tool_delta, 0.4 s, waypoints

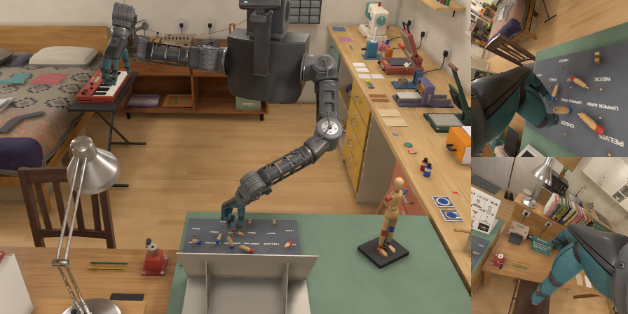R -417 576 1506, 0 100 0, -28 0 -96, 96, tips 15 -12 123, 21 106 124, 4 106 125, -13 107 122. L -11 1084 1270, -7 94 -33, 65 -21 -73, 18, tips 15 -24 124, 15 -71 126, 6 -43 74, -10 -40 66. Base. Camera 1186, 0 52 85, 100 0 0

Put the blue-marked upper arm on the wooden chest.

R500500500500500500500t500500500 L486481523500501498499t500500500i500500500m500500500r500500500 B500500500
